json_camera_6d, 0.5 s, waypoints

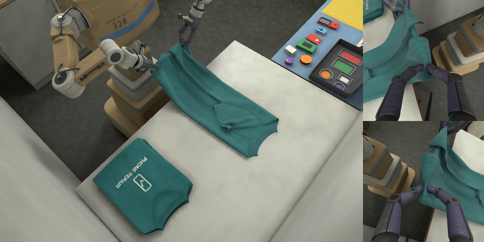R -126 -252 1312, 40 -3 92, 89 25 -38, 3, tips 0 -7 143, 0 12 143. L 7 -376 1370, -39 76 53, -49 -65 58, 3, tips 0 14 145, 0 -6 146. Base. Camera 1163, -6 -49 -87
{"right": {"position": [-0.126, -0.252, 1.312], "rotation": [0.215, -0.969, -0.123, 0.890, 0.246, -0.384], "gripper": 0.003, "thumb": [0.000, -0.007, 0.143], "index": [0.000, 0.012, 0.143]}, "left": {"position": [0.007, -0.376, 1.370], "rotation": [-0.784, 0.030, -0.620, -0.485, -0.653, 0.582], "gripper": 0.003, "thumb": [0.000, 0.014, 0.145], "index": [0.000, -0.006, 0.146]}, "base": [0.000, 0.000, 0.000]}

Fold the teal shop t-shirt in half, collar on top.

{"right": {"position": [-0.129, -0.279, 1.265], "rotation": [0.215, -0.969, -0.123, 0.891, 0.246, -0.382], "gripper": 0.000, "thumb": [0.000, 0.014, 0.131], "index": [0.000, -0.018, 0.126]}, "left": {"position": [0.003, -0.403, 1.322], "rotation": [-0.784, 0.029, -0.620, -0.484, -0.653, 0.582], "gripper": 0.000, "thumb": [0.000, -0.012, 0.131], "index": [0.000, 0.030, 0.120]}, "base": [0.000, 0.000, 0.000]}
